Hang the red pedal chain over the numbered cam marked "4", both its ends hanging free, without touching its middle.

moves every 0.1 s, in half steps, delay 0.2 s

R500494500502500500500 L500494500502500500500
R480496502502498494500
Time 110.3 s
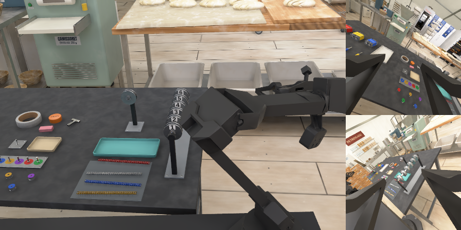C530 R551597449433522571574527561066 L310597451509516598596471496066

R446496505500492486500
R410496514498486478500 L500494500
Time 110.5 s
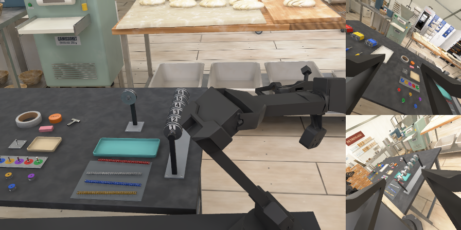C530 R550597449433522571574527562066 L310597451509516598596471496066

R384496520498480474500
R372494528498478474500
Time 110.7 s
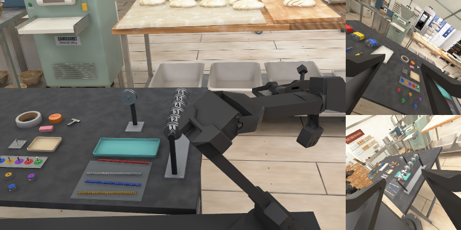C530 R546597450432526569574525563066 L310597451509516598596471496066

R369492532500476474500
R369498540498474474500
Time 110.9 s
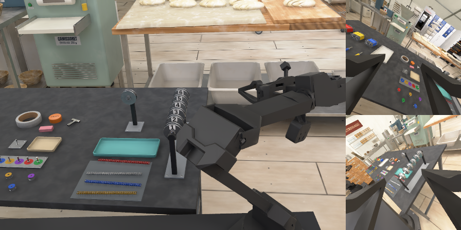C530 R536597452430532564571522567066 L310597451508516598596471496066

R369508548492474476500
R367518550490474478500
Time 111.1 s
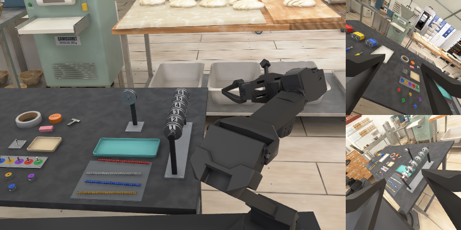C530 R527598455429538559568519570066 L310597451508516598596471496066

R365526552490474478500
R363526548494474476500
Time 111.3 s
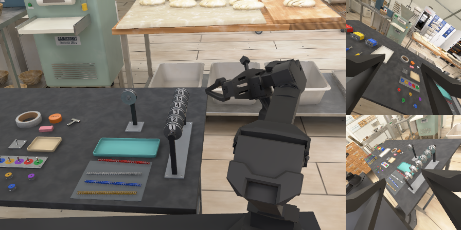C530 R517600459427544553565518574066 L310597451508516598596471496066

R363524546496474476500
R363526544496476476500
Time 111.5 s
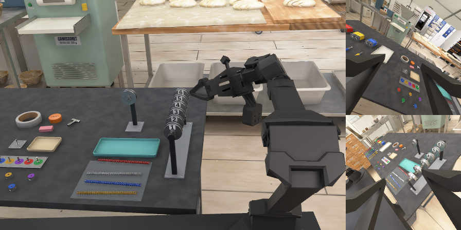C530 R507603463427550546561517578066 L310597451508516598596471496066

R363530544498476476500
R365534542500478476500
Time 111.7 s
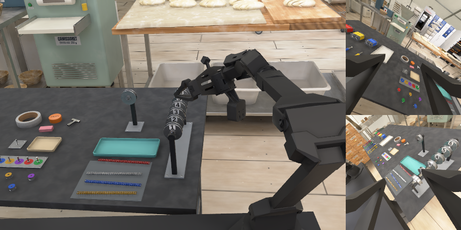C530 R497605466428556540556515581066 L310597451508516598596471496066

R369538542500478476500
R373542542502478476500
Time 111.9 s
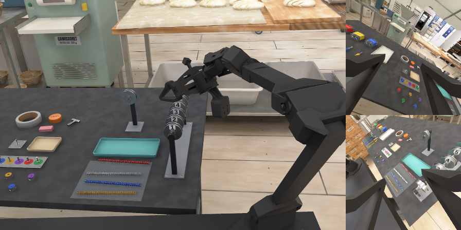C530 R487609470429562535552512584066 L310597451508516598596471496066

R379546540502480476500
R383550540502482476500
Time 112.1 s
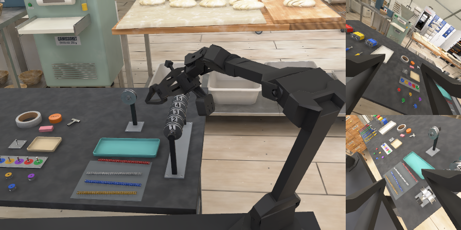C530 R477613473432567530548510587066 L310597451508516598596471496066

R389554540504482478500
R395558538504482480500
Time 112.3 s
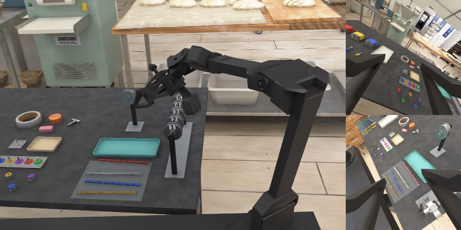C530 R468617476435572526544507589066 L310597451508516598596471496066

R399562536506484482500
R405564534506486484500
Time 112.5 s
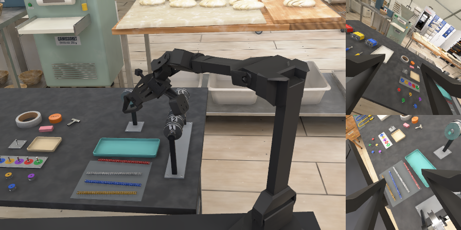C530 R460623479439576523540504591066 L310597451508516598596471496066

R411568534506486486500
R417570532506486490500
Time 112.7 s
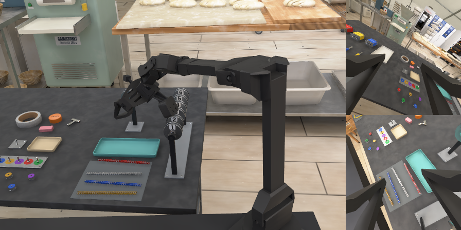C530 R453629481442579521537502593066 L310597451508516598596471496066

R423572531504486496500
R429574529504488500500
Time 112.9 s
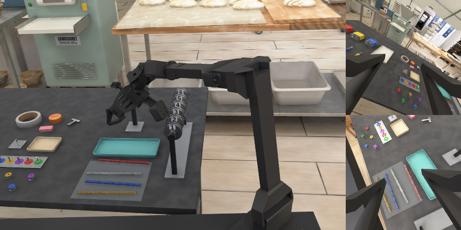C530 R447635483445581520533500594066 L310597451508516598596471496066

R434574527504490502500
R444568523504492504500
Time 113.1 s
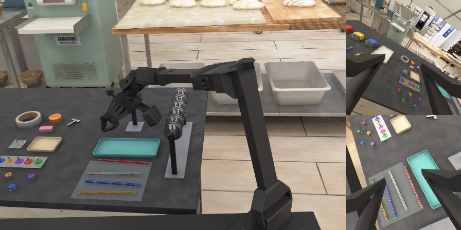C530 R442642485445582518530499595066 L310597451508516598596471496066

R456556519
R466536515504496506500
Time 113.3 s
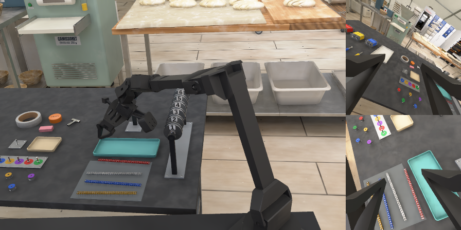C530 R438649487445582517527499596066 L310597451508516598596471496066

R476516510
R484500508
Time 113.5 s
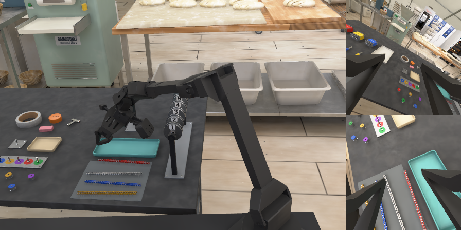C530 R436655488445582516526499597066 L310597451508516598596471496066

hold
hold
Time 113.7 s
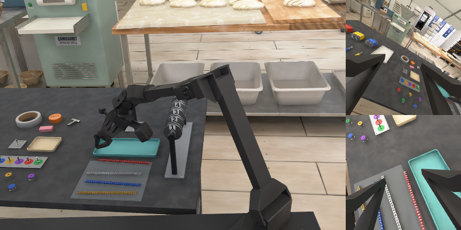C530 R435656488444582516526499597066 L310597451508516598596471496066

R490484506
hold
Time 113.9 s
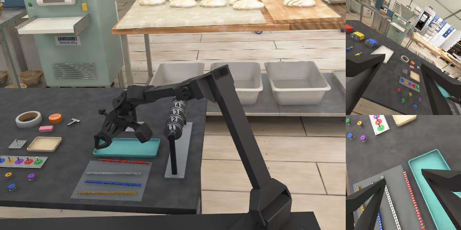C530 R435656488444582516526499597066 L310597451508516598596471496066

hold
R488486506502500502460
R482504506500498498460
R476526506498498494460
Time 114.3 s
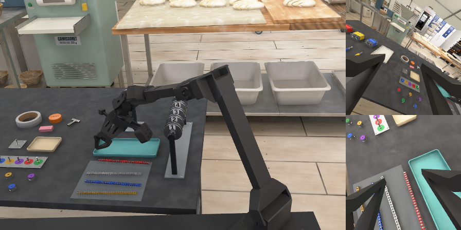C530 R435656488444581516526499597064 L310597451508516598596471496066

R472546507498498490487
R470554509498500490500
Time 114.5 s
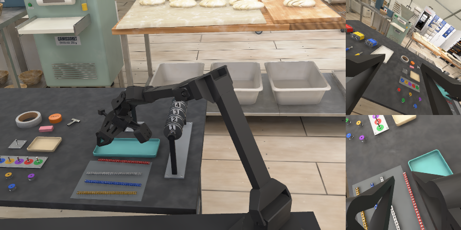C530 R434658489446583515526499597024 L310597451508516598596471496066

R472548509
R476536508504498498500
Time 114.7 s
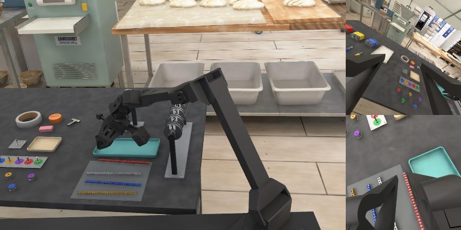C530 R432664489449585514526500597020 L310597451508516598596471496066

R480518506
R484500508
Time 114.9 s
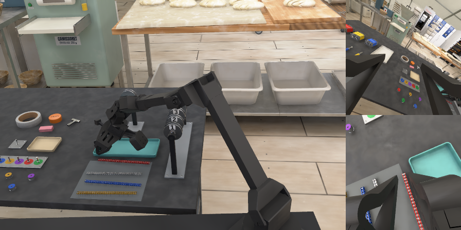C530 R431669489451586513526500597020 L310597451508516598596471496066

hold
hold
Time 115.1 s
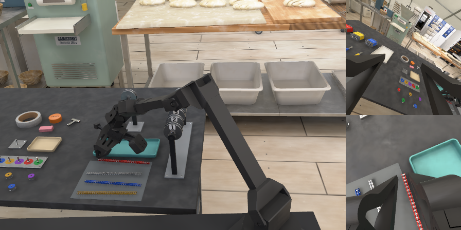C530 R431671489451586513525500597020 L310597451508516598596471496066

hold
R488488506504500504500
R486494506
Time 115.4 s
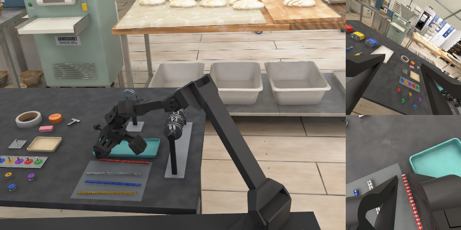C530 R431671490451586513525500597020 L310597451508516598596471496066

R488500504
R488502504502500504500
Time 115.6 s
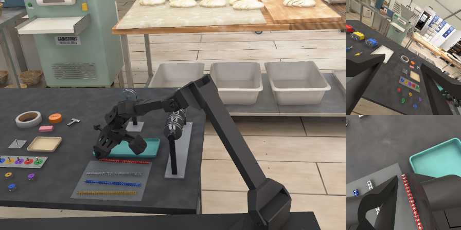C530 R431672490451586513525500597020 L310597451508516598596471496066

R490502502
R492504502502500504480
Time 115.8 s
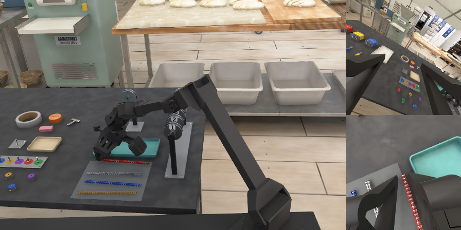C530 R430673490451586513525499597020 L310597451508516598596471496066

R494496502
R494492500
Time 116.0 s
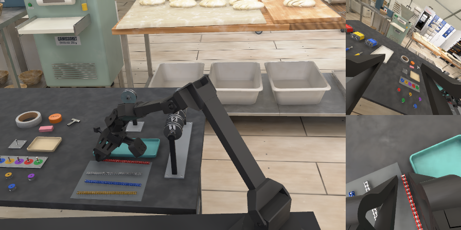C530 R430674490450586513525500597006 L310597451508516598596471496066

hold
hold
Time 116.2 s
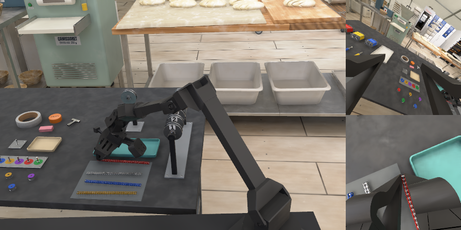C530 R430674490450585514525499597006 L310597451508516598596471496066

R498438502504498508500
R498384504506498514500
R502340502508498520500
R502302504512498526500
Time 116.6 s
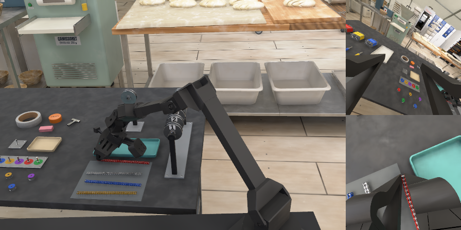C530 R430673489450585513525500597006 L310597451508516598596471496066

R506288506515496530500
R512290504515496530500
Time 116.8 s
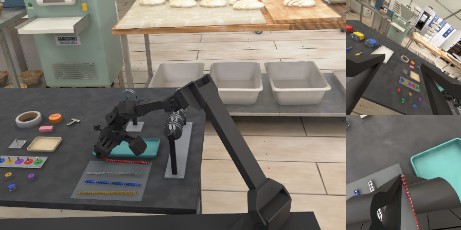C530 R430666489447584513524500597006 L310597451508516598596471496066

R518286506515496530500
R524282506515496530500
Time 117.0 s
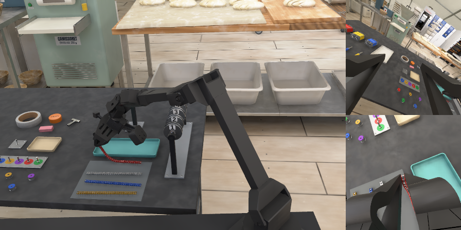C530 R431654489442580514523500597006 L310597451508516598596471496066

R534282505515496530500
R542284507515496530500
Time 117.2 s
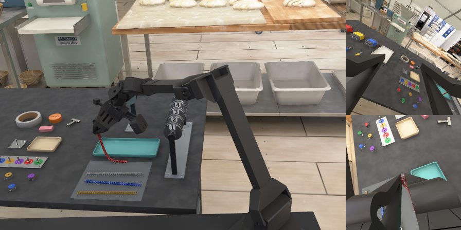C530 R432642490438577515522500598006 L310597451508516598596471496066

R556292507514496528500
R568300505514494526500
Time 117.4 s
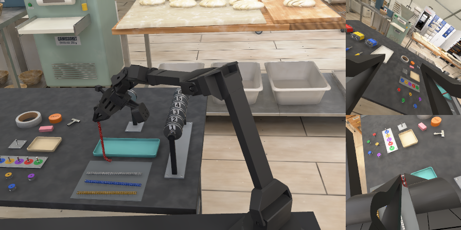C530 R434631490433573515521500598006 L310597451508516598596471496066

R582312505514494524500
R594322502514494522500
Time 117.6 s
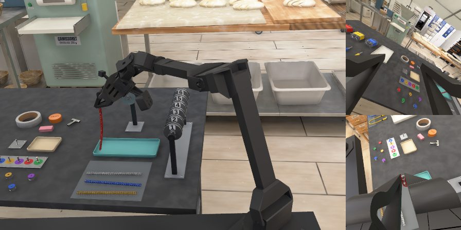C530 R438619491430570515520499598006 L310597451508516598596471496066

R604334502514496520500
R614344500514496518500
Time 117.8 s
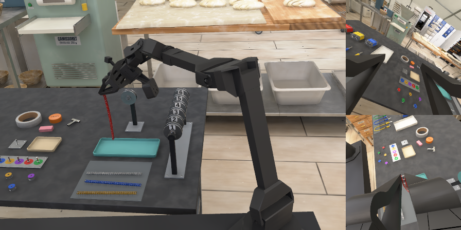C530 R444610491427567514518499598006 L310597451508516598596471496066

R620356500514496516500
R624366500512496514500
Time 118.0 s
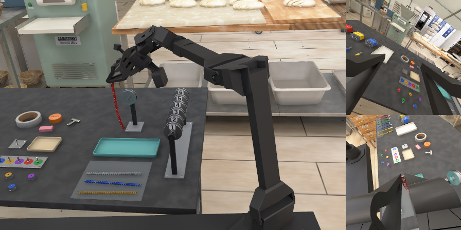C530 R452601492424564514517499599006 L310597451508516598596471496066

R628376500512496512500
R632386502512496508500
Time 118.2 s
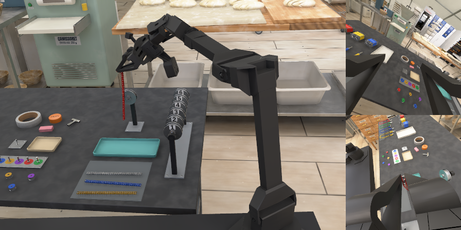C530 R460594493423562513515498599006 L310597451508516598596471496066

R636410512510496504500
R638436522506496500500
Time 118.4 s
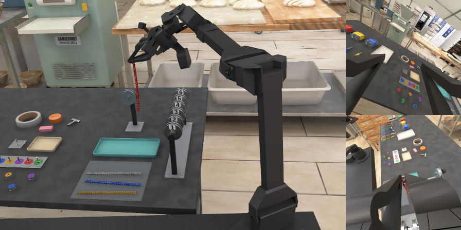C530 R470589494422561512514498599006 L310597451508516598596471496066

R643460527502496496500
R643488533500496490500
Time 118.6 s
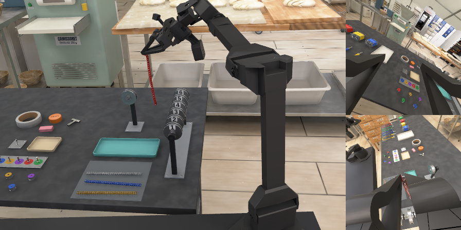C530 R480585496421561512513498599006 L310597451508516598596471496066

R641516537498498484500
R633536536498498480500
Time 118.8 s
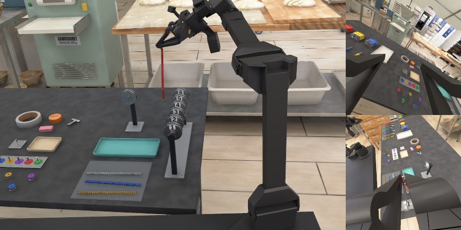C530 R491582498422562511512497599006 L310597451509516598596471496066

R615564530496500476500
R592592524493500472500
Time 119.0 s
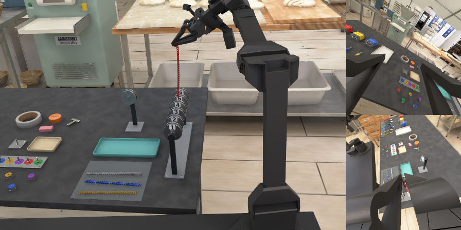C530 R502584501425566509511498599006 L310597451509516598596471496066

R560608517495500470500
R534616509493500470500
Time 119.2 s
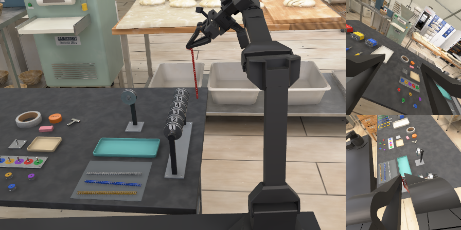C530 R511589503430571508511499599006 L310597451508516598596471496066

R514612508497500472500
R498606506497500472500
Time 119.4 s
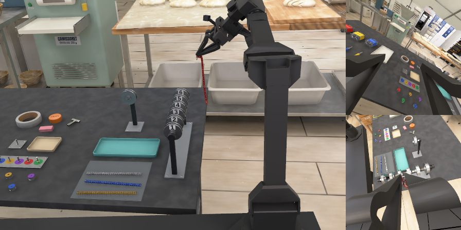C530 R516598504436576507511500599006 L310597451509516598596471496066

R486598506498500474500
R478588506498500476500
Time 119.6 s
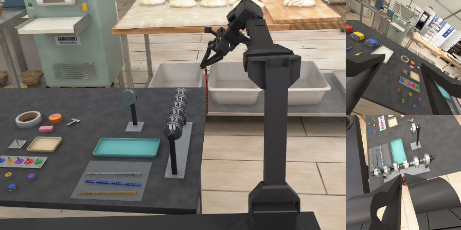C530 R517609505443582506511501599006 L310597451509516598596471496066

R468572507498500480500
R464554505500500484500
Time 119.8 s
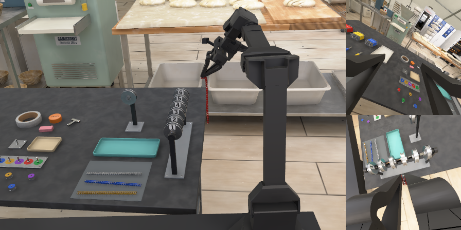C530 R516617506449586505511501599006 L310597451509516598596471496066

R468534505
R478516502
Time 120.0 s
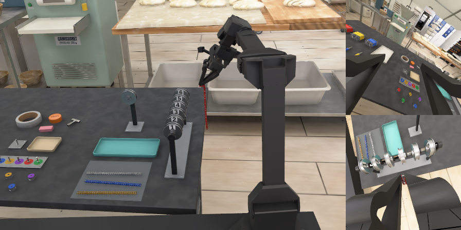C530 R514622506454588504511501599006 L310597451509516598596471496066

hold
R494500500
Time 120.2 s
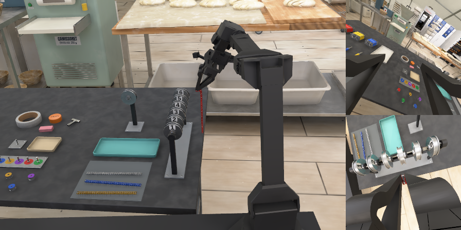C530 R512624506455589504511501599006 L310597451509516598596471496066

hold
hold
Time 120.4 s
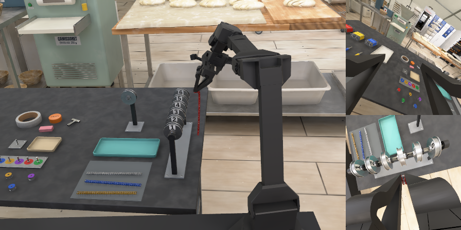C530 R511624507455589504511501599006 L310597451509516598596471496066

hold
hold
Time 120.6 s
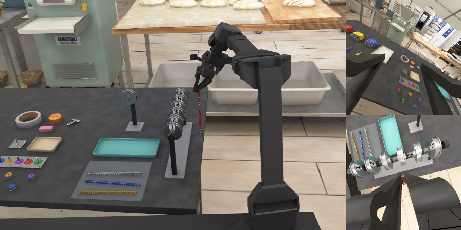C530 R511624507456589504511501599006 L310597451509516598596471496066

hold
hold
